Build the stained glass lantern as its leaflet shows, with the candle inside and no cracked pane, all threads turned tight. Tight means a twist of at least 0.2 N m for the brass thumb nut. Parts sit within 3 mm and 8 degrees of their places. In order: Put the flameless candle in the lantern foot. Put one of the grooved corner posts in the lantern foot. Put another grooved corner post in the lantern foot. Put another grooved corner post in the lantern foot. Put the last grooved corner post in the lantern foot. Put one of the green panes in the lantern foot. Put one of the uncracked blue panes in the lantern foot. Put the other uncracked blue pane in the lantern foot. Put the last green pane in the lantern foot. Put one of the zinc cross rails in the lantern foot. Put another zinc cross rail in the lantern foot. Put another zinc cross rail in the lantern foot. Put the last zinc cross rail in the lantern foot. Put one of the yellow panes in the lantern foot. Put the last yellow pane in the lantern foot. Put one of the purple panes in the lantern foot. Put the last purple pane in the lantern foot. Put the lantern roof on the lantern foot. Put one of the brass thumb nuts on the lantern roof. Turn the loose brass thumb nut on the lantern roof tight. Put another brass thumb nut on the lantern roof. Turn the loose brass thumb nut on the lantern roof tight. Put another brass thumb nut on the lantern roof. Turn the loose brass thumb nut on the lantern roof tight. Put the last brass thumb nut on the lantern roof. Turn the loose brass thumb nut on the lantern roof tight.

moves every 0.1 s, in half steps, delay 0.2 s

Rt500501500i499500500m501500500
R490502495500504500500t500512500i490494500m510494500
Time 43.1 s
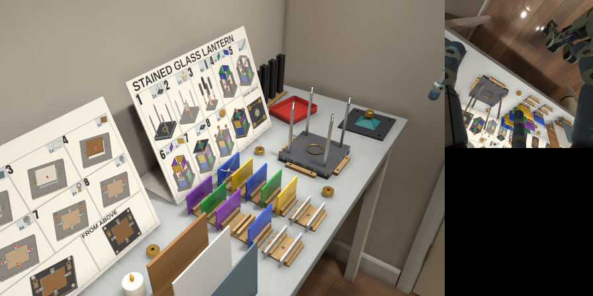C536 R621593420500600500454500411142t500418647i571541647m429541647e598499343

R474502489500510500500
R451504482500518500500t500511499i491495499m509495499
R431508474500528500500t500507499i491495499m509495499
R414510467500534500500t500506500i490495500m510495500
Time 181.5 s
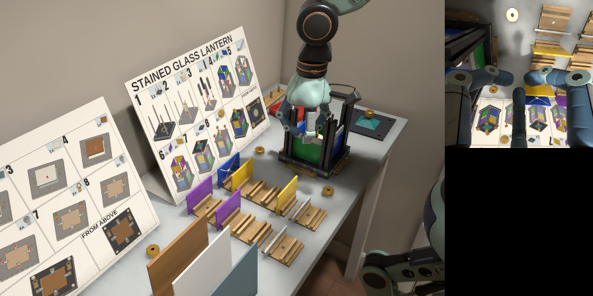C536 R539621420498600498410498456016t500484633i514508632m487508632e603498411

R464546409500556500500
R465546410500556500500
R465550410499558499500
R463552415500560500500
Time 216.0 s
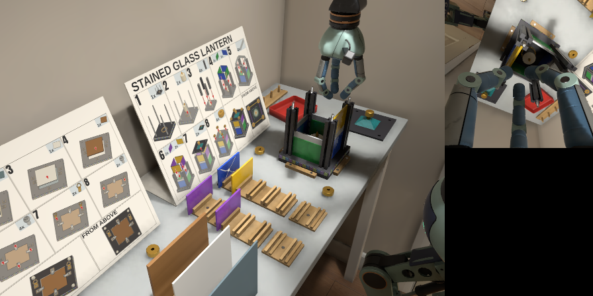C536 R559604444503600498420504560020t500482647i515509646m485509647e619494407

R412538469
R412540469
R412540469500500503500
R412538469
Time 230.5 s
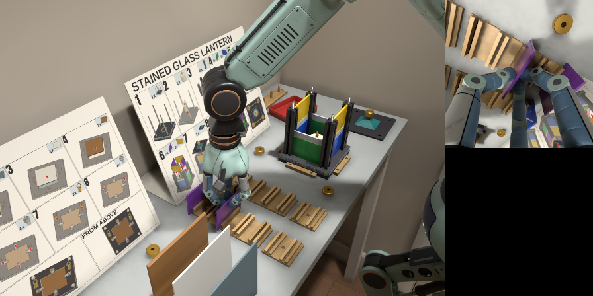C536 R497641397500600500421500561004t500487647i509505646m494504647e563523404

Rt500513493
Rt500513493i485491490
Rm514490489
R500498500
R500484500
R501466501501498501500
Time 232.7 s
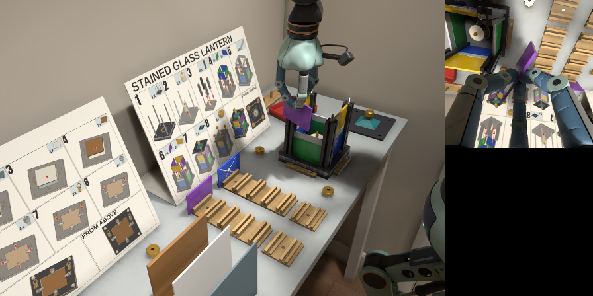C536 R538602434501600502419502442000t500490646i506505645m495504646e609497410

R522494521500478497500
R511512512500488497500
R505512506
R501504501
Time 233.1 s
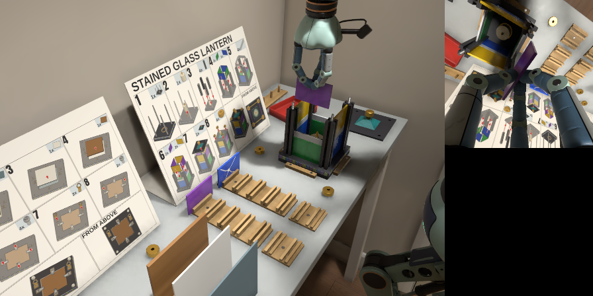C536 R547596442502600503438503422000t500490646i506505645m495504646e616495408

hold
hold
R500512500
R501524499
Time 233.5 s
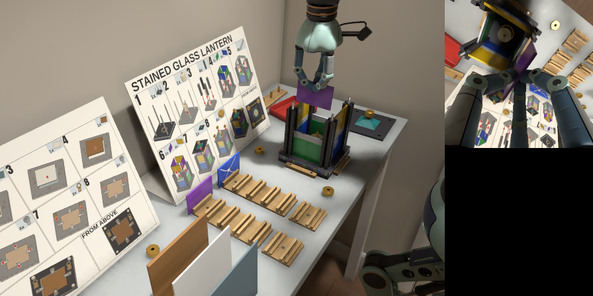C536 R547598443503600503439504421000t500490646i506505645m495504645e615495409

R501526499
R500522500
R500520500
R500516500
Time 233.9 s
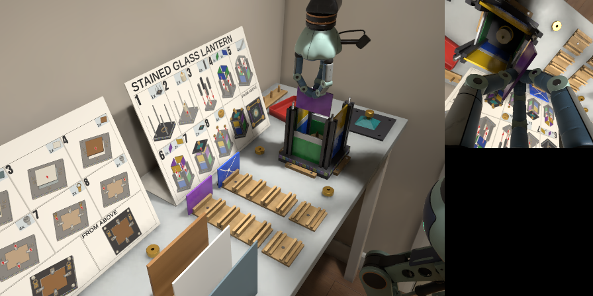C536 R547603443503600503439504421000t500490646i506505645m495504645e613495409

R500508500
hold
hold
R499518499
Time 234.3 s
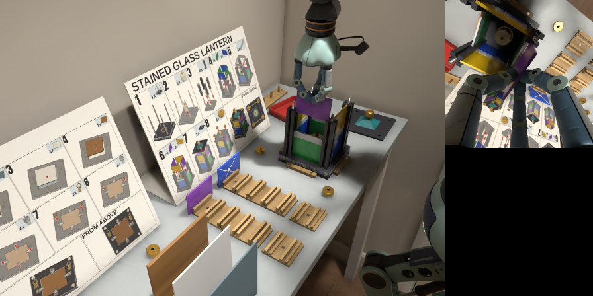C536 R547605443503600503439504421000t500490646i506505645m495504645e612496410

R499536499
R499548501
R500550500
R500542500
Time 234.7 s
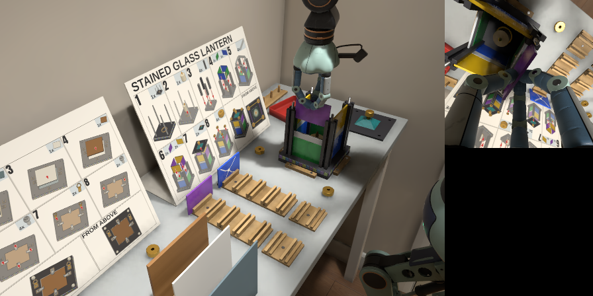C536 R547611443503600503439504421000t500490646i506505645m495504645e610497411

R500528500
R500514500
hold
R500500500
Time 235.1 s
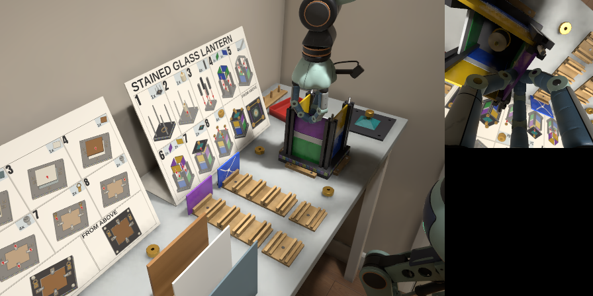C536 R547619443503600503439504421000t500490646i506505645m495504645e604498414

hold
Rt500510495i489493493m511492492
Rt500504499i496498498m504497498
Rt500499500i501501500m499501500
Rt500497500i503502500m497502500
Rt500496500i504502500m496502500
hold
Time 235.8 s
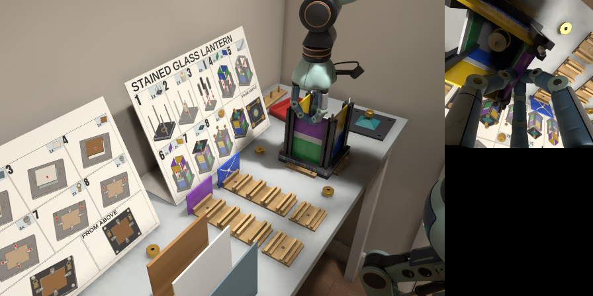C536 R547619443503600503439504421004t500488647i508506646m494505646e604498414

Rt500498500m497501500
Ri502501500m496501500
Ri502501501
Ri502500501m496501501
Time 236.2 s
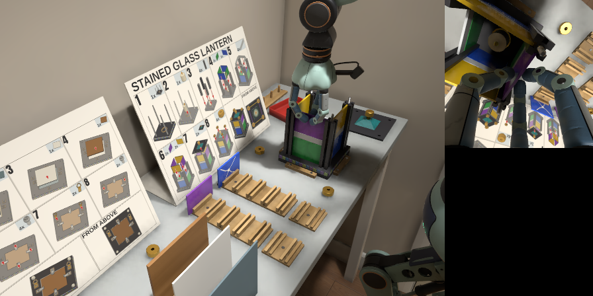C536 R547619443503600503439504421011t500485647i511507646m491507646e604498414

Ri502500501
hold
hold
R500482500
R500462500t500497500i502501500m498501500
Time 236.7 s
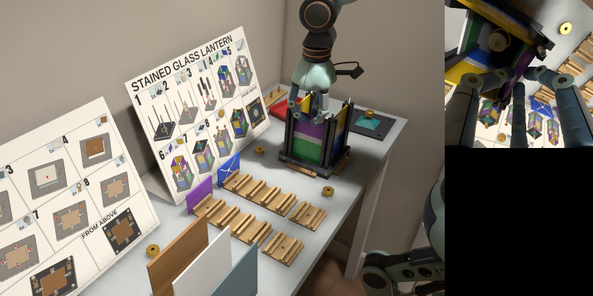C536 R547619443503600503439504421015t500485647i513508646m486508647e604498414

R499456499500498500500
R494464497500496500500t500498500i502501500
R481484491500488500500
R464504481499476499500
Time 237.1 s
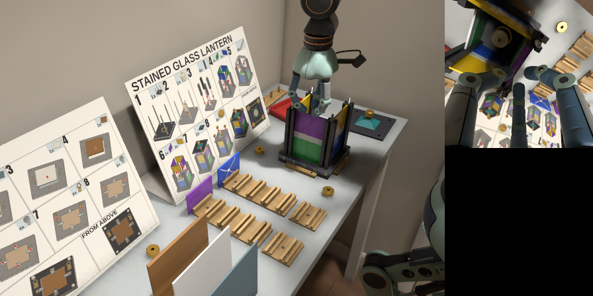C536 R547612442502600503440504420019t500482647i514508646m485509647e608497412

R443520470499462499500
R427528464497450500500
R417532456497442500500
R410536452497438500500
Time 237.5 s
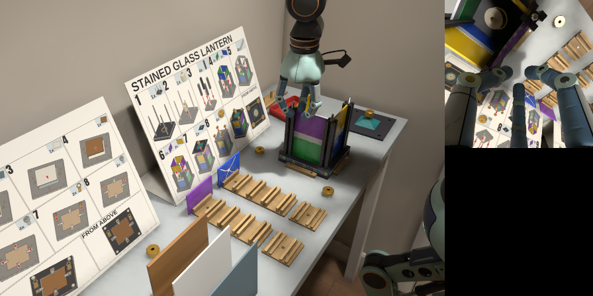C536 R537613438502600503459504409020t500482647i515509647m485509647e603498413

R408538451496436501500
R409536453496436501500
R409536453497436503500
R409536453497438503500
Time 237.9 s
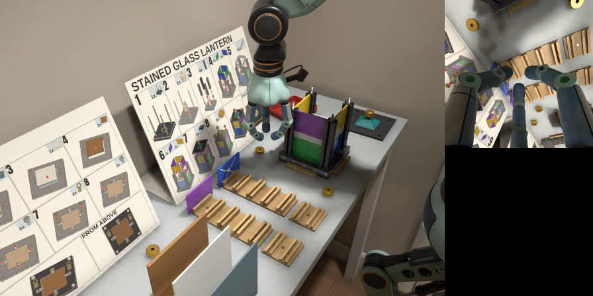C536 R518621427502600502505502400020t500482647i515509647m485509647e587505414

R409536453499438501500
R410536454499438501500
R416534457497442503500
R425530462497448503500
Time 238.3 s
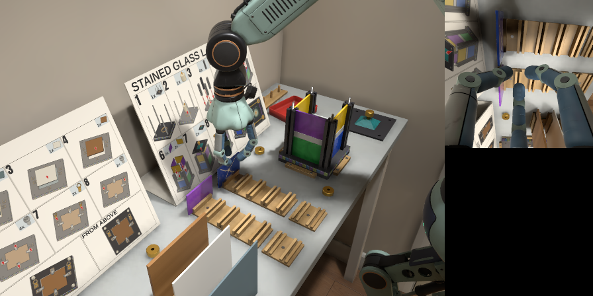C536 R498628417502600501550500414020t500482647i515509647m485509647e571516412

R445520472498462504500
R464514481500474503500
R482506492
R494502497499496501500
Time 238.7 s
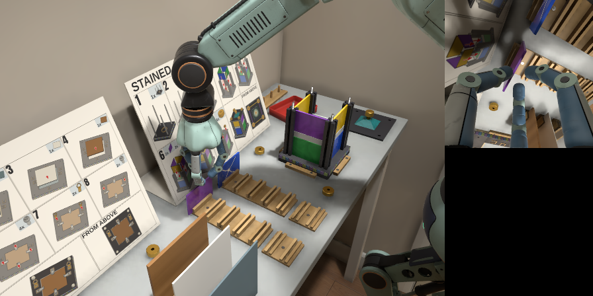C536 R484634409501600500577500436020t500482647i515509647m485509647e559528409

hold
hold
R499508499
R500518497
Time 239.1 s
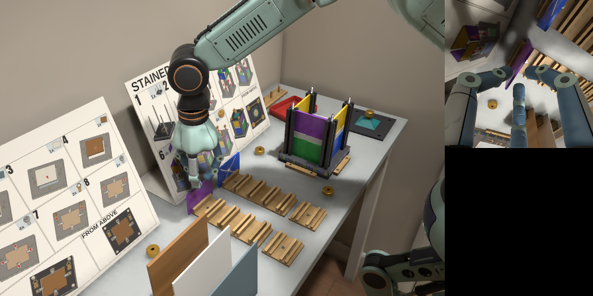C536 R482634408500600500579500439020t500482647i515509647m485509647e558529408

R500520497500498500500
R501520499
R500520500
R500518500
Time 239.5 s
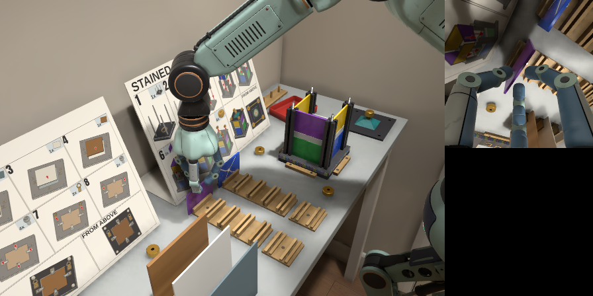C536 R482638408500600500580500439020t500482647i515509647m485509647e557531408

R500510500
hold
Rt500505500i496498500m504497500
R500500500
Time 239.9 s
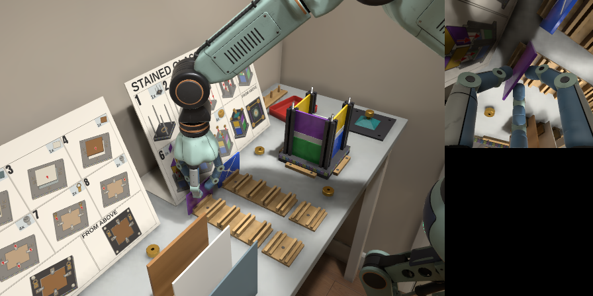C536 R482641408500600500580500439020t500482647i515509647m485509647e556532408

Rt500505500i496498500m505497500
Rt500505500i496497500m505497500
Rt500505500i496497500m505498500
Rt500501500i496497500m505497500
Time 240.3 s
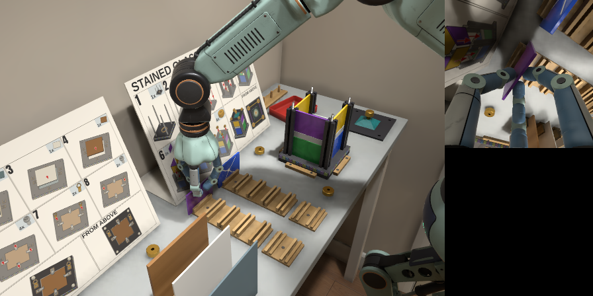C536 R482641408500600500580500439011t500487647i512507647m489506647e556532408

Rt500499499i495497499m500500499
Rt500499499i494496499
Rt500503499i498499499m503498499
Rt500509497i493495495m510494496
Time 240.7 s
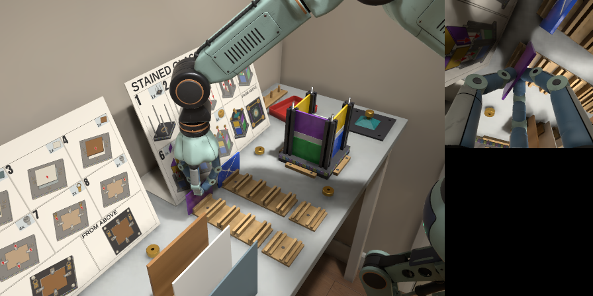C536 R482641408500600500580500439006t500487647i508505647m492506647e556532408

Rt500514494i487492490m516490491
Rt500516492i483489487m518489487
Rm516489488
hold
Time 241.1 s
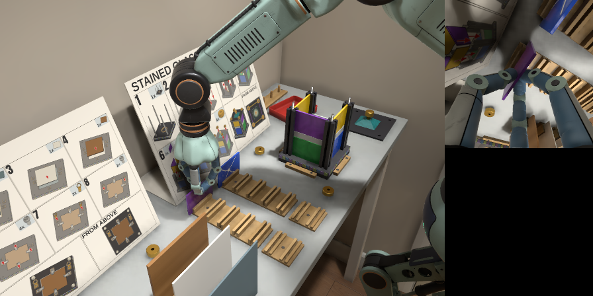C536 R482641408500600500580500439001t500489647i506504646m494504646e556532408

Ri484490489m517489488
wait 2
R500484500
R500466500
R504450502500502500500
R510444505500506500500
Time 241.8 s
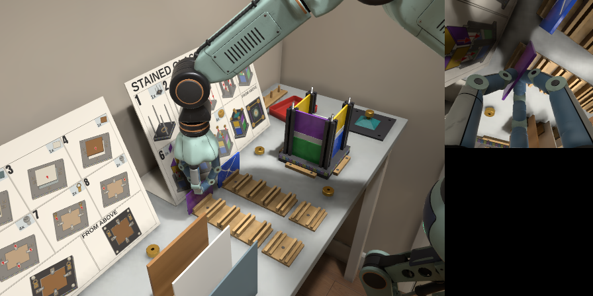C536 R482640408500600500580500439000t500490647i506504646m495504646e556532408

R528450516500516500500
R548460527500526500500
R566460537500538500500
R577458544500546500500
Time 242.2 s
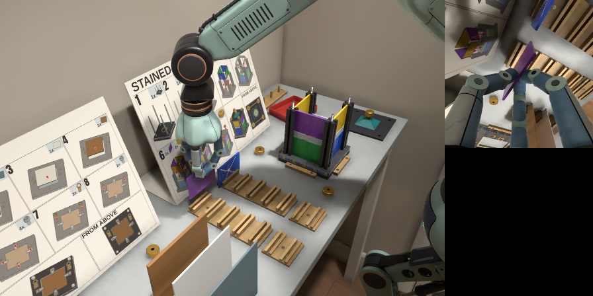C536 R485629409500600500576500435000t500490647i506504646m495504646e562525409

R584458545499548499500
R587458548500548497500
R584458545500548497500
R585456547501550499500
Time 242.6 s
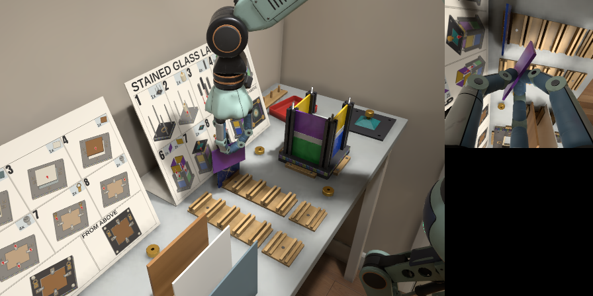C536 R502620419499600500551500414000t500490647i506504646m495504646e576512412

R585458547501550499500
R585458547500548497500
R583458547500548497500
R584458548500548497500
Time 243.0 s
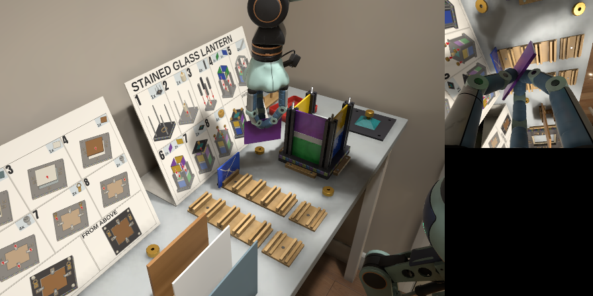C536 R520611429499600500516500401000t500490647i506504646m495504646e593502413

R584458551501546499500
R579460555501546499500
R578462562502544496500
R574466567502540496500
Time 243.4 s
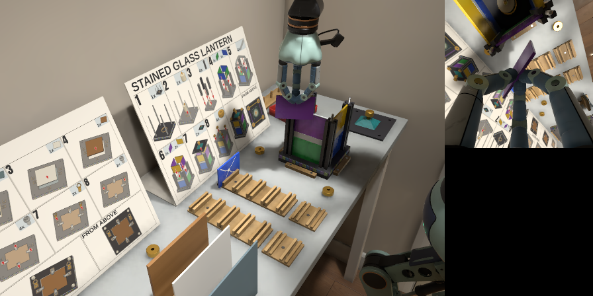C536 R539602439499600500480500402000t500490647i506504646m495504646e609497411

R566470567504536496500
R559474565504532496500
R545492553503524497500
R533510540503518497500
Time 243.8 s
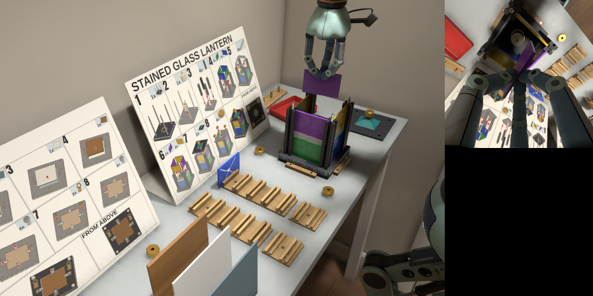C536 R555594453500600501451501413000t500489647i506504646m495504646e618494407

R517526522503510497500
R505530509
R503518503
hold
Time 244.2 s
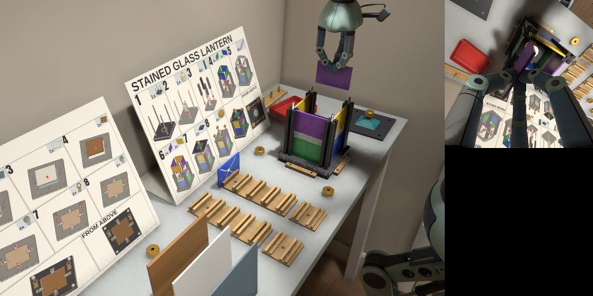C536 R562596462502600502439503421000t500489647i506504646m495504646e618495407

R500500500
hold
R500502500
R499510501500502500500
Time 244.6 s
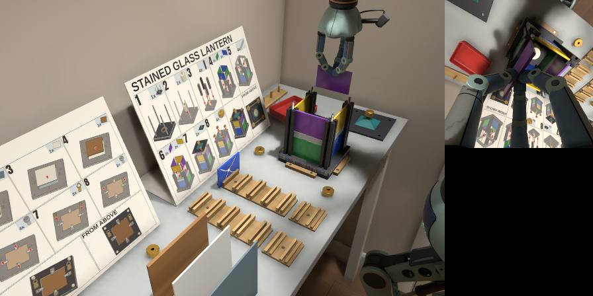C536 R563598462502600503439504421000t500489647i506504646m495504646e617495408

R496520501
R497522500500502500500
R500520500
R500518500
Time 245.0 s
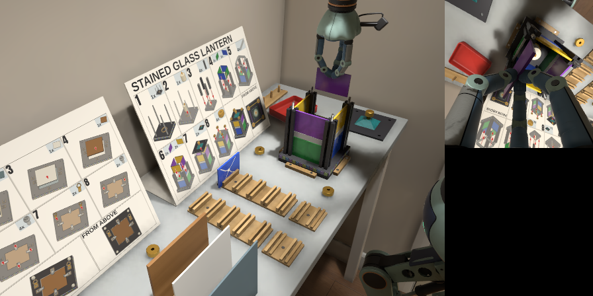C536 R562600462502600503438504421000t500489647i506504646m495504646e616495409

R500514500
hold
hold
R500500500
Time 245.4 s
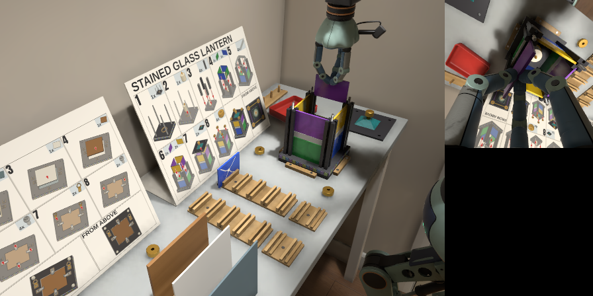C536 R562604462502600503438504422000t500489647i506504646m495504646e614495410

hold
R500502500
R500516500
R500534500
R499548499
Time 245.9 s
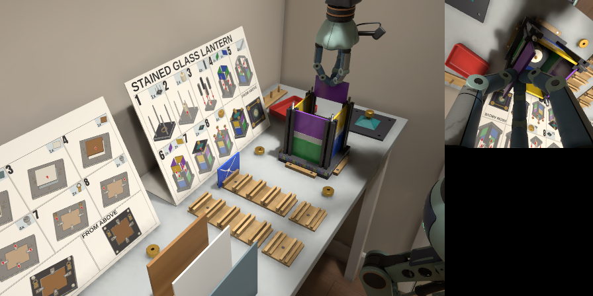C536 R562605462502600503438504422000t500489647i506504646m495504646e614496411

R499552499
R500542500
R500528500
R501514499
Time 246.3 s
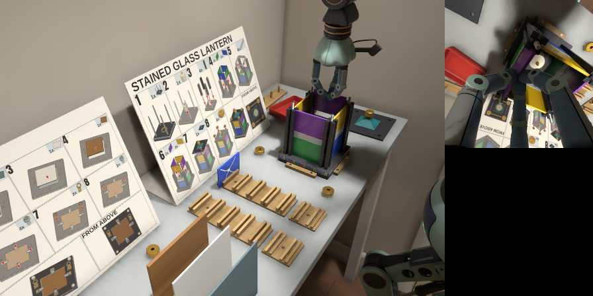C536 R562614462503600503438504422000t500489647i506504646m495504646e609497415

hold
hold
Rt500507496i492495495m508494495
Rt500501500i499500500m501500500
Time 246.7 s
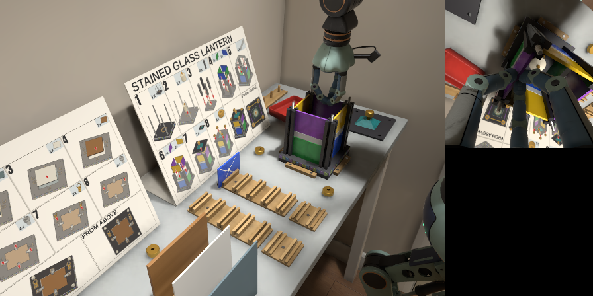C536 R562618462502600503438504422000t500490647i506504646m495504646e608498416

Rt500498500i502501500m498501500
R500500500t500496500i504502500m496502500
Rt500494499i505503499m494503499
Rt500495499i505502500m494502500
Rt500499500
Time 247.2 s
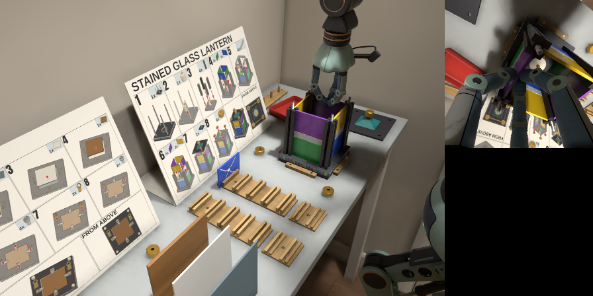C536 R562618462502600503438504422005t500487647i508506646m493506646e608498416

Ri503501501m497501501
hold
hold
Rm499500500
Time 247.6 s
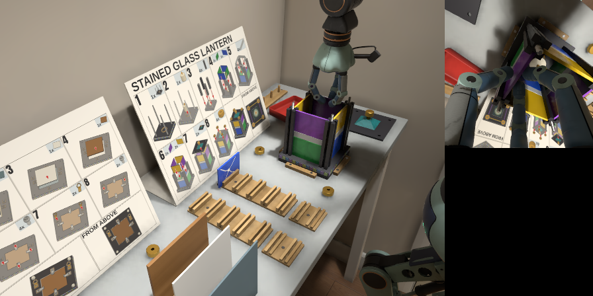C536 R562618462502600503438504422015t500483647i513508646m488508646e608498416

hold
hold
R500482500
R500462500t500494500i505503500m495503500
R500450500t500488500i511506500m489506500
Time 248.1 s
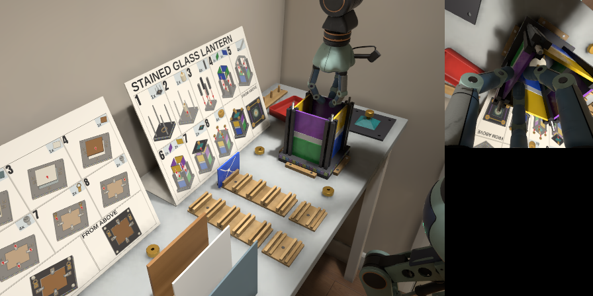C536 R562618462502600503438504422016t500484647i514508647m487508646e608498416

R501450501
R511468506i507504500
R522488512499502501500
R540508523
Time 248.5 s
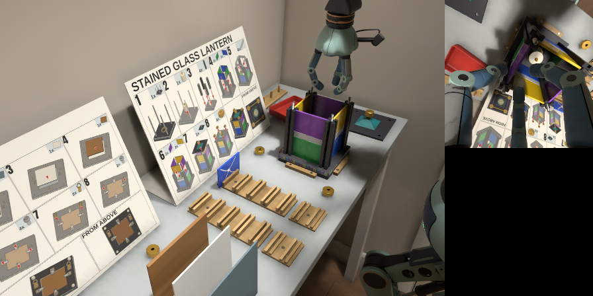C536 R563607463502600503438504422036t500473647i522513647m478513646e612496412

R556522533497502503500
R570536542496504501500
R577546549499506501500
R575554551500506500500
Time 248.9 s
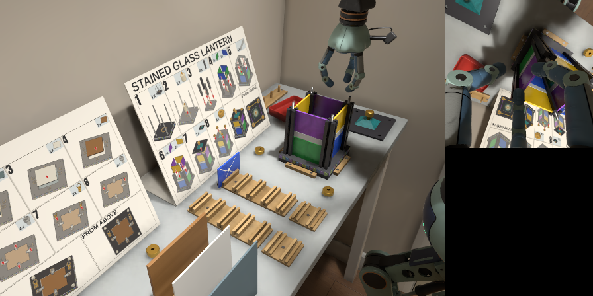C536 R572610468500600501436501423040t500472647i524514647m476514647e614496411

R570562550500506500500
R568568552501506499500
R565568551501508499500
R560562546501508499500
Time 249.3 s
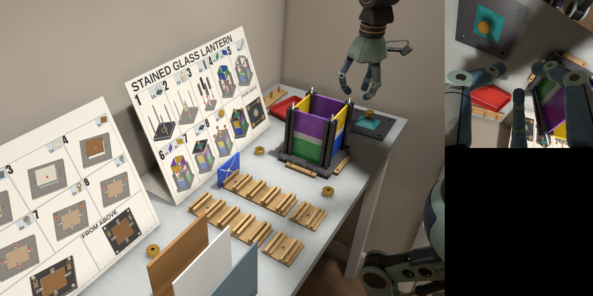C536 R588623479499600500433499426040t500472647i524514647m476514647e611498421

R553554541501506499500
R538542530501504499500
R523528520
R511512509
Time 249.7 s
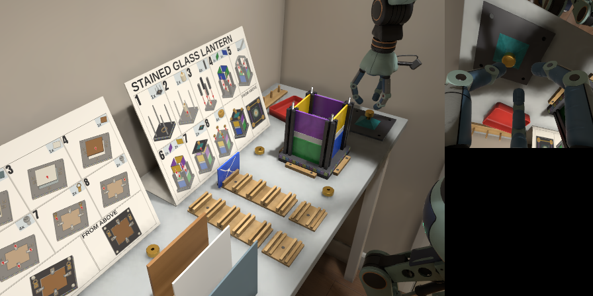C536 R601635489499600499429499429040t500472647i524514647m476514647e609503436

R504504502
hold
R500500500
R499500501
R497508503
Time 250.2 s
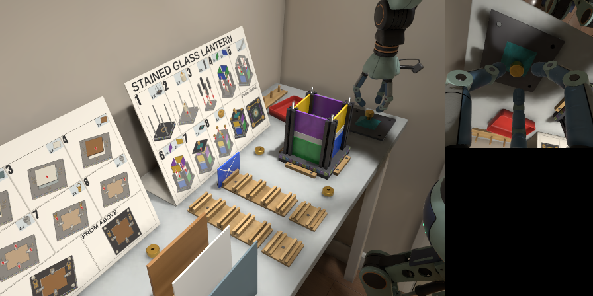C536 R603638491500600500429500430040t500472647i524514647m476514647e609505440

R494518505
R495522507
R498524504
R500522500
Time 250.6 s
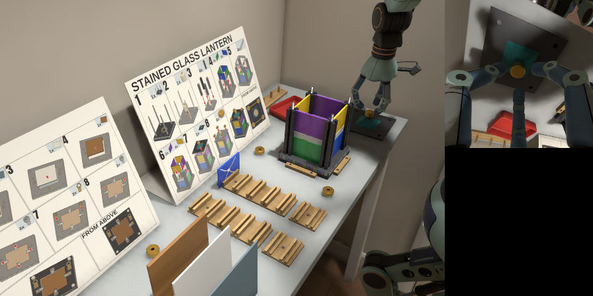C536 R602640492500600500429500430040t500472647i524514647m476514647e608506442

R500518500
R500512500
hold
hold
